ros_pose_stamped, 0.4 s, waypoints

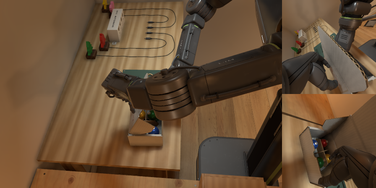R 430 16 106, 5 -26 -96, 86 51 -10, 38, tips 12 5 105, 13 75 105, 5 36 62, -9 34 56, -18 34 49. L 518 88 187, -12 25 -96, -6 96 26, 25, tips 12 -13 104, 12 -65 105, 5 -37 62, -8 -34 56, -18 -33 50. Base. Camera 344 646 983, 15 -61 -78, -99 -12 -10
right_pose: {position: {x: 0.4305, y: 0.0156, z: 0.1065}, orientation: {x: 0.484, y: 0.864, z: -0.104, w: 0.086}}
right_gripper: {position: 0.0381}
right_thumb: {thumb_x: 0.0122, thumb_y: 0.0048, thumb_z: 0.1047}
right_index: {index_x: 0.0126, index_y: 0.0746, index_z: 0.1051}
right_middle: {middle_x: 0.0048, middle_y: 0.0364, middle_z: 0.0623}
right_ring: {ring_x: -0.0086, ring_y: 0.0336, ring_z: 0.0556}
right_little: {little_x: -0.0184, little_y: 0.0339, little_z: 0.0491}
left_pose: {position: {x: 0.5175, y: 0.0880, z: 0.1871}, orientation: {x: 0.039, y: -0.989, z: -0.130, w: 0.056}}
left_gripper: {position: 0.0254}
left_thumb: {thumb_x: 0.0125, thumb_y: -0.0131, thumb_z: 0.1042}
left_index: {index_x: 0.0122, index_y: -0.0655, index_z: 0.1049}
left_middle: {middle_x: 0.0053, middle_y: -0.0368, middle_z: 0.0625}
left_ring: {ring_x: -0.0079, ring_y: -0.0339, ring_z: 0.0557}
left_little: {little_x: -0.0181, little_y: -0.0330, little_z: 0.0497}
base: {forward: 0.0000, left: 0.0000, turn_left: 0.000}

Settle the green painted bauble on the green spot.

right_pose: {position: {x: 0.4308, y: 0.0111, z: 0.0968}, orientation: {x: 0.484, y: 0.864, z: -0.104, w: 0.086}}
right_gripper: {position: 0.0403}
right_thumb: {thumb_x: 0.0122, thumb_y: 0.0031, thumb_z: 0.1046}
right_index: {index_x: 0.0127, index_y: 0.0757, index_z: 0.1050}
right_middle: {middle_x: 0.0047, middle_y: 0.0364, middle_z: 0.0624}
right_ring: {ring_x: -0.0087, ring_y: 0.0338, ring_z: 0.0554}
right_little: {little_x: -0.0182, little_y: 0.0338, little_z: 0.0491}
left_pose: {position: {x: 0.5176, y: 0.0880, z: 0.1870}, orientation: {x: 0.039, y: -0.989, z: -0.130, w: 0.056}}
left_gripper: {position: 0.0253}
left_thumb: {thumb_x: 0.0123, thumb_y: -0.0127, thumb_z: 0.1042}
left_index: {index_x: 0.0121, index_y: -0.0655, index_z: 0.1049}
left_middle: {middle_x: 0.0052, middle_y: -0.0368, middle_z: 0.0626}
left_ring: {ring_x: -0.0080, ring_y: -0.0339, ring_z: 0.0559}
left_little: {little_x: -0.0176, little_y: -0.0328, little_z: 0.0493}
base: {forward: 0.0002, left: 0.0001, turn_left: 0.000}
